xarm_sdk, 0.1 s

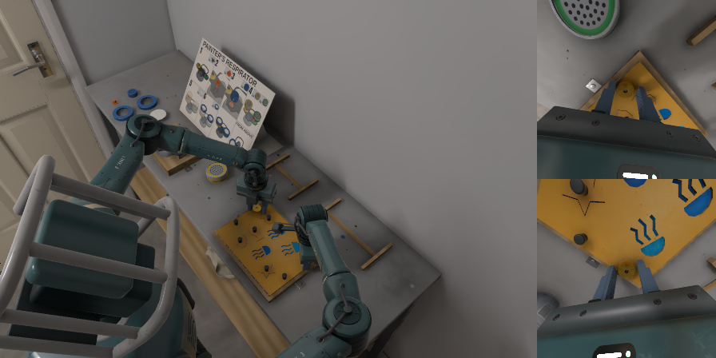R 507 20 36, -1 1 -100, 61 79 0, 36. L 505 246 37, 0 0 -100, 55 -83 0, 36. Base. Camera 86 -356 1049, 39 51 -77, 79 -61 0
right.set_servo_cartesian([507.2, 20.3, 35.6, 179.9, -0.6, 142.6])
right.set_gripper_position(280)
left.set_servo_cartesian([505.3, 246.1, 37.1, 179.8, 0.3, 33.5])
left.set_gripper_position(280)
base.move(0.0, 0.0, 0.0)

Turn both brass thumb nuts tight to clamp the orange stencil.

right.set_servo_cartesian([507.0, 20.6, 35.4, 180.0, -0.1, 164.1])
left.set_servo_cartesian([505.3, 246.1, 37.1, 179.8, 0.3, 54.5])
